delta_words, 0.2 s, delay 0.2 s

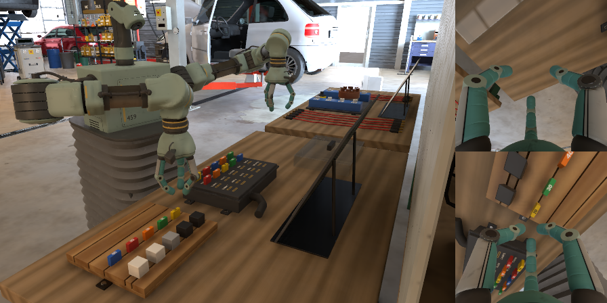R -124 381 781, 0 100 0, -86 0 51, 23, tips 0 -20 146, 16 10 146, -17 10 146. L 187 293 1321, 0 100 0, -49 0 -87, 71, tips 0 43 146, 37 -22 146, -37 -22 146. Base. Camera 1334, 0 34 94, 100 1 0

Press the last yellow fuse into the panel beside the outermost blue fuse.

R left 14 down 22 near 25 ccw 1t500500500i500500501m500501501 L right 0 open 1i500500500m500500500 B500500500
